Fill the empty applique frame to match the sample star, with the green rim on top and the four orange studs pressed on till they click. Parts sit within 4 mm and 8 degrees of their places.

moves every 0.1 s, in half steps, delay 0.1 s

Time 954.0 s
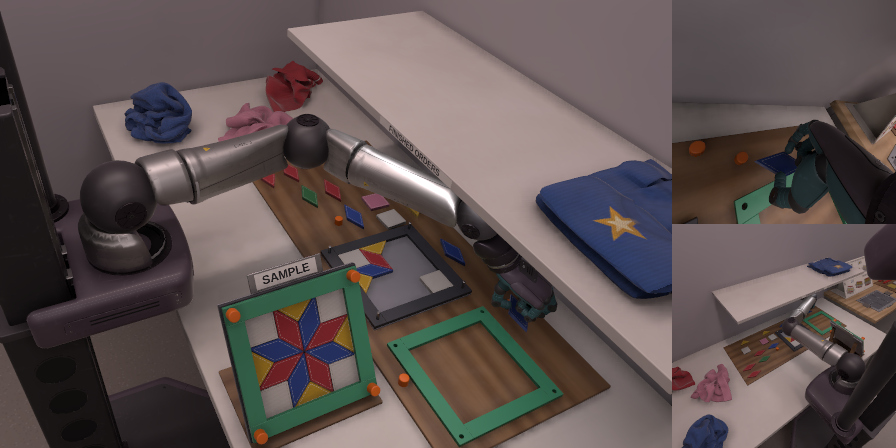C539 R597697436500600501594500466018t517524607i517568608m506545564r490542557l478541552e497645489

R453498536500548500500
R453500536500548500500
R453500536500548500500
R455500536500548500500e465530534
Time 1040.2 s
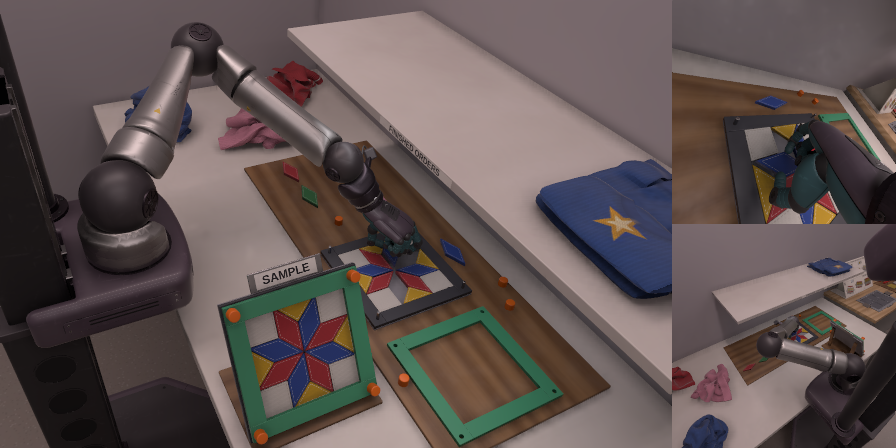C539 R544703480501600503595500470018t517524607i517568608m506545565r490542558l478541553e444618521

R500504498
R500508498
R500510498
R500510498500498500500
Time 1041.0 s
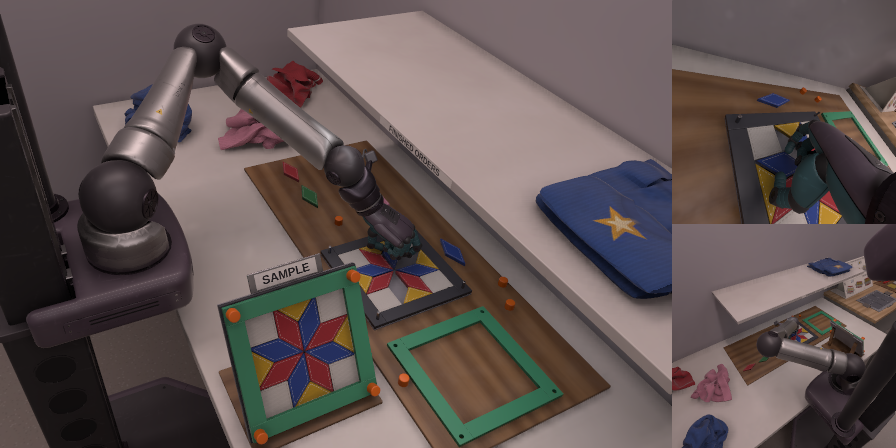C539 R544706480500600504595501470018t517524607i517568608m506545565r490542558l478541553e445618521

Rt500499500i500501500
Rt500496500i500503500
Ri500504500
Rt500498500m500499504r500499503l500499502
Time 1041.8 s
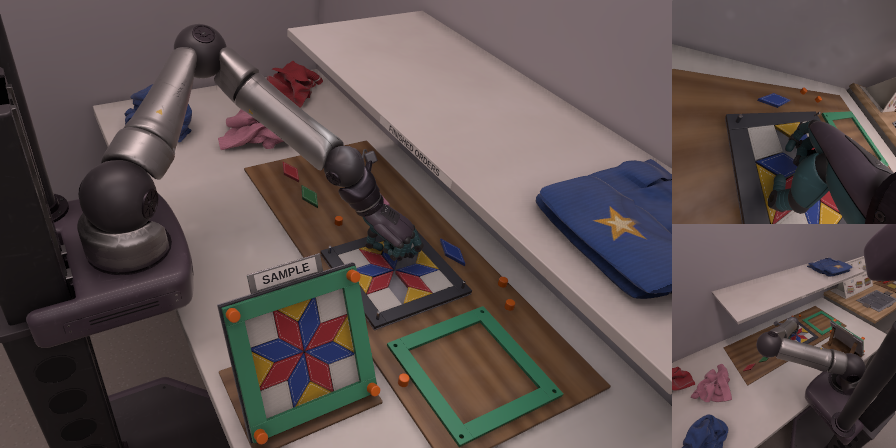C539 R544706480501600504595501470022t517521607i517573608m506544571r490541562l479539556e445618521

R500464498m500500502r500500502l500500502
R498454498r500500502e486484498
R498454498l500500502
R498464498r500499501
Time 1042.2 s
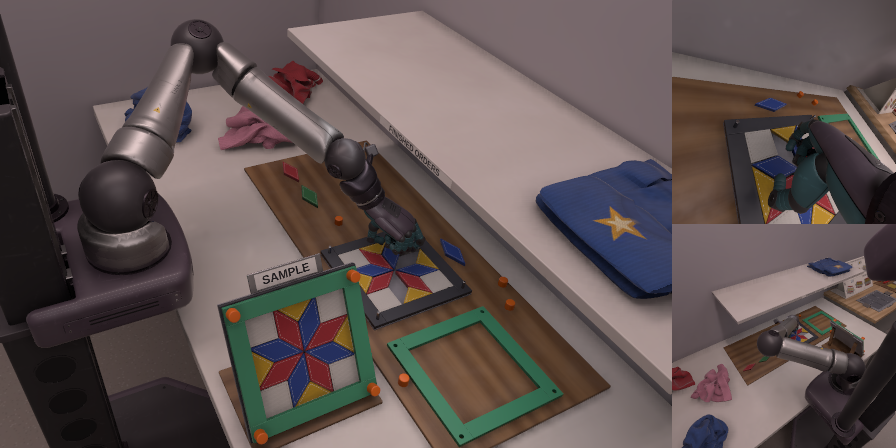C539 R544700480501600504595501470022t517521606i517573607m506544574r490541565l479539558e443615521

R500476498r500499501
hold
hold
hold
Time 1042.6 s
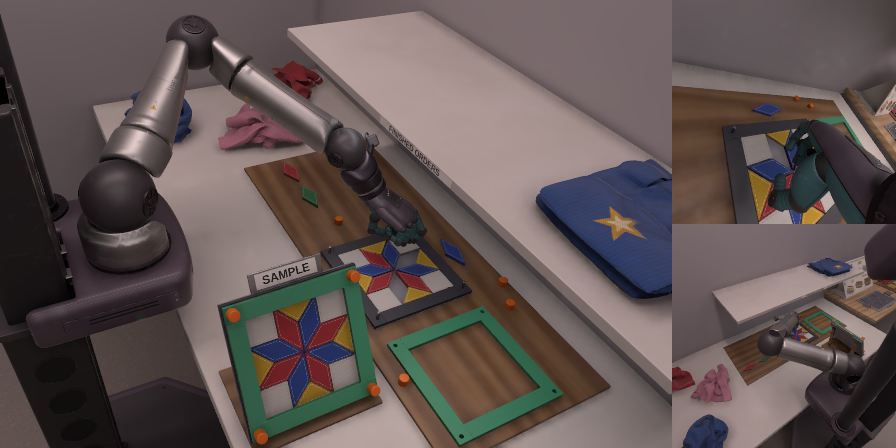C539 R544696481501600504595501470022t517521606i517573607m506544574r490540566l478539560e442614521

hold
Re494532513
Re491562522
Re488588528
Re488596526
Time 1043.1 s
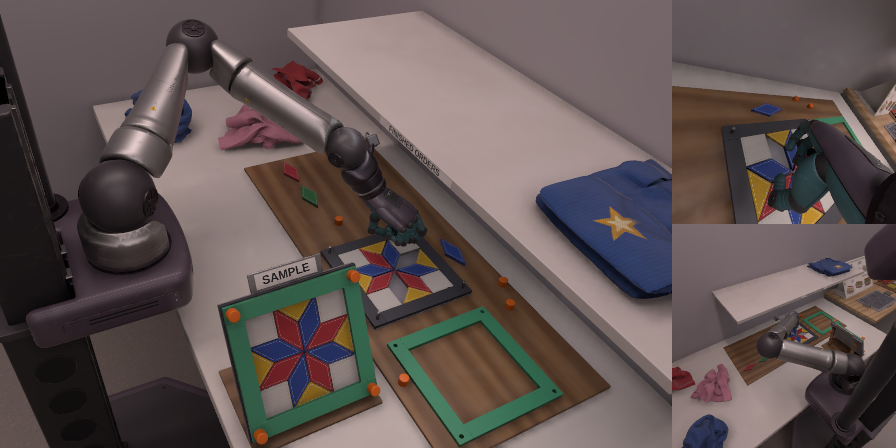C539 R544696480500600503595501470022t517521606i517573607m506544574r490540566l479539560e441622523

Re491600522
Re496600515
Re498604511
Re499582506
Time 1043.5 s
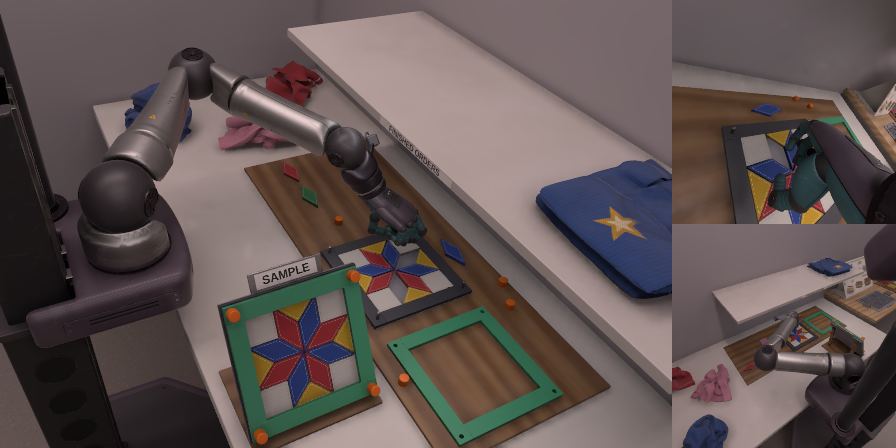C539 R544696481501600503595501470022t517521606i517573607m506544574r490540566l479539560e440639527

hold
hold
hold
hold
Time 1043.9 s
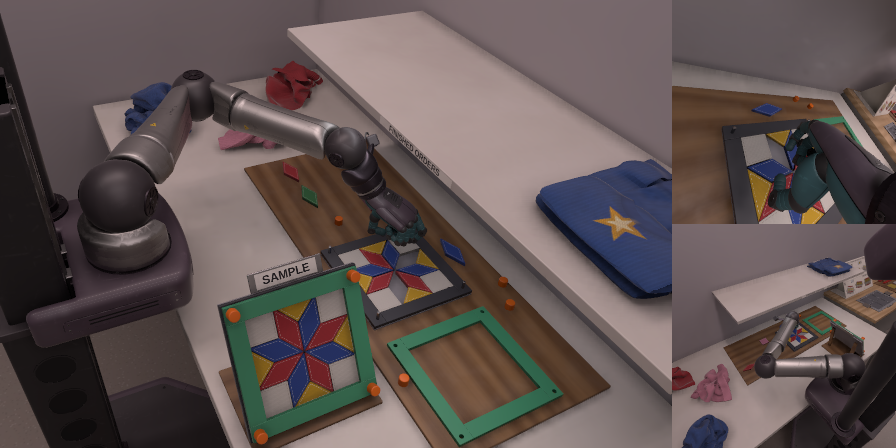C539 R544696481501600503595501470022t517521606i517573607m506544574r490540566l479539560e440645527

R504498497500498500500t499499500i499501500
R512498500500494500500
R535500504500488500500t500499500
R560502508498478500500e557502489
R589504512498470500500e584504478
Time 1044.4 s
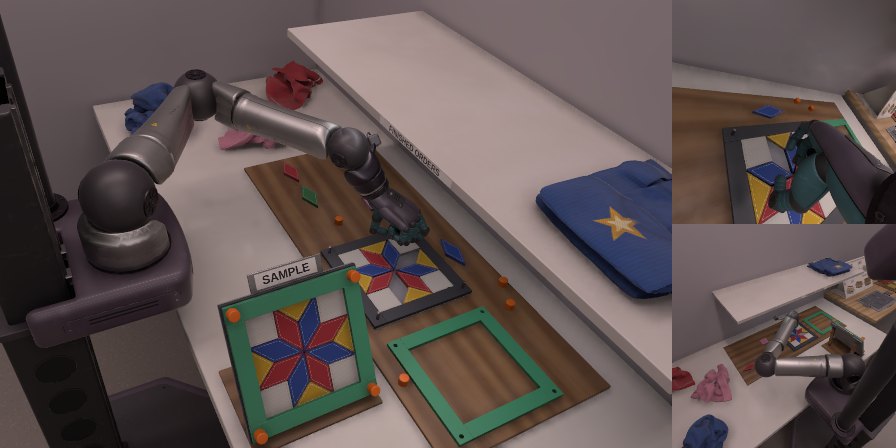C539 R548696481500600503597501474024t516520606i516574607m506544574r490540566l479539560e444644526

R608506515496462501500e598504470
R616510515498460498500e603502463
R612518516498460498500e600502457
R593526513500466498500e585508460
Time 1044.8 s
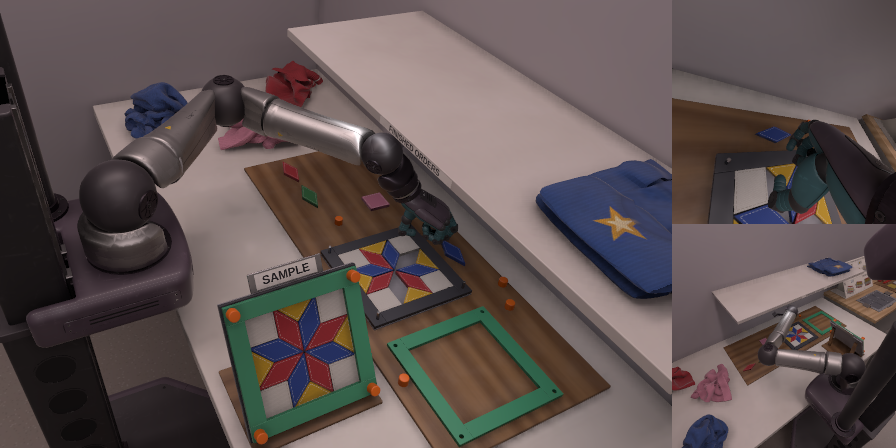C539 R566697484499600501600501495024t517520606i516574607m506544574r490540566l479539560e462645520

R571530511500474498500
R541526505500484498500
R521516503
R506508499
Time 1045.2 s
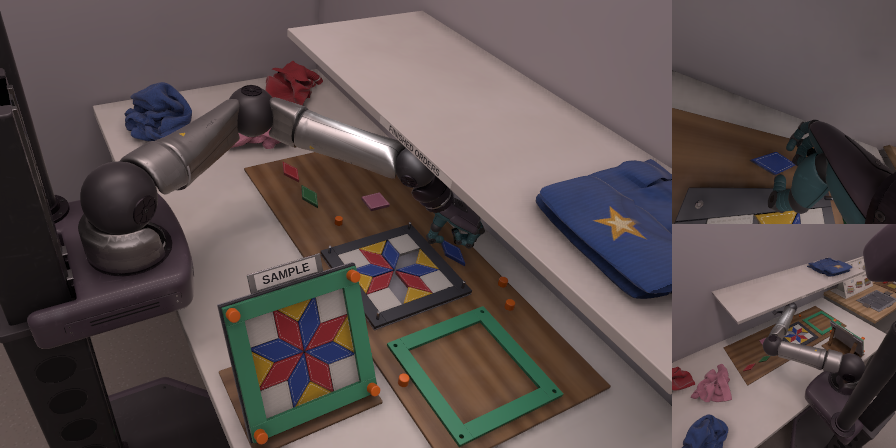C539 R577702486499600500600501510024t517520606i516574607m506544574r490540566l479539560e470646515

hold
hold
hold
hold
R504498499 B498500500
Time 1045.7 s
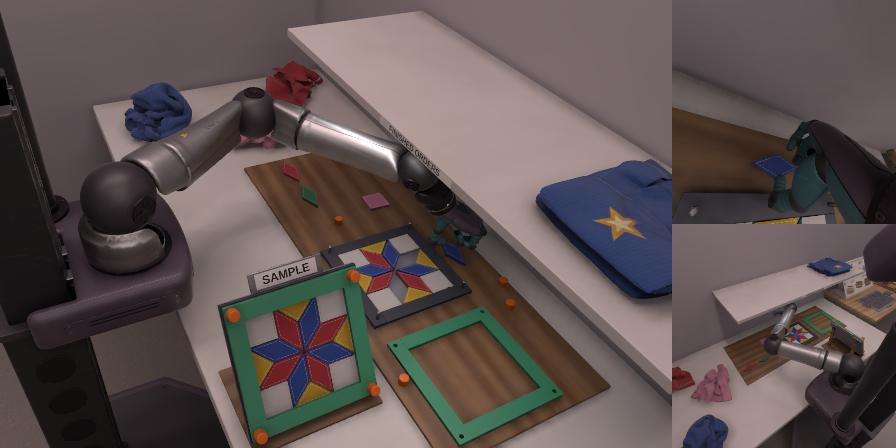C539 R578703486500600500599500510024t517520606i516574607m506544574r490540566l479539560e470647515

R509498503 B495500500
R513498504 B492500500
R517498507 B490500500
R524498510 B488500500
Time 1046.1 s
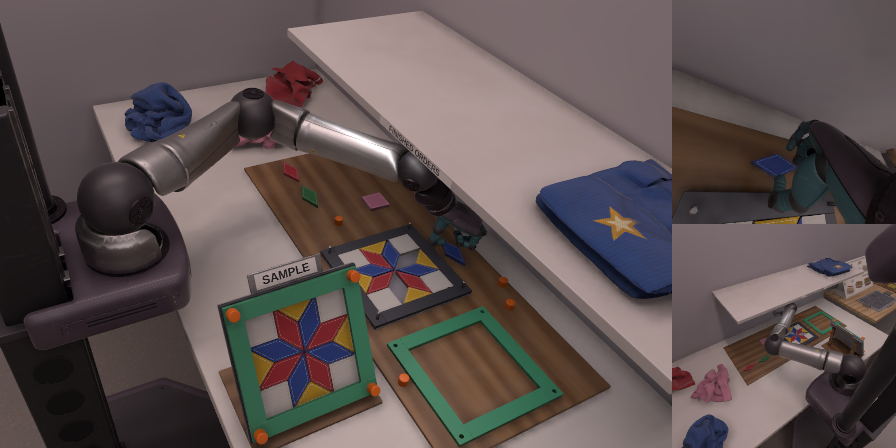C539 R577703486500600500599500510024t517520606i516574607m506544574r490540566l479539560e469647514

R528500512e520510487 B487500500
R531498515e524514484 B486500500
R533500515e522510484 B485500501
R533500515e520508485 B485500501
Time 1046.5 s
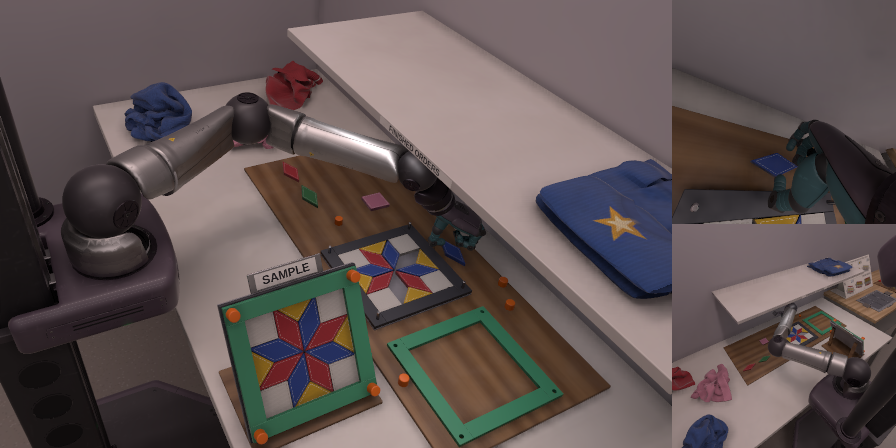C539 R577703486500600500599500510024t517520606i516574607m506544574r490540566l479539560e467648510

R529498514 B486500500
R526496512 B488500500
R522498509 B491500500
R515500506 B494500500
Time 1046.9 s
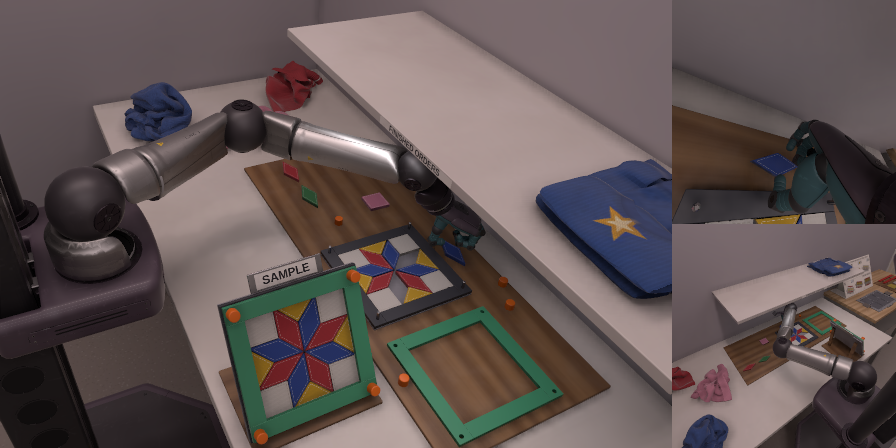C539 R577703486500600500599500510024t517520606i516574607m506544574r490540566l479539560e465648504

R511500502 B497500500
hold
hold
hold
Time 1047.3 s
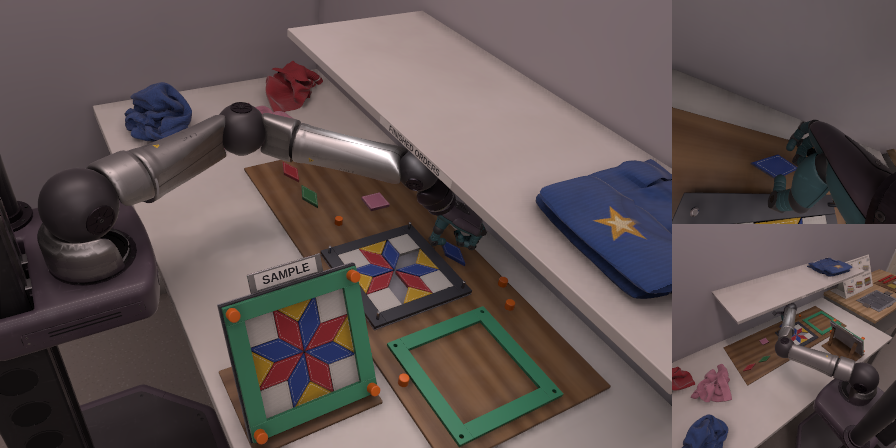C539 R578703486500600500599500510024t517520606i516574607m506544574r490540566l479539560e465648503

hold
hold
Re502522498
Re501542496
Re503562491
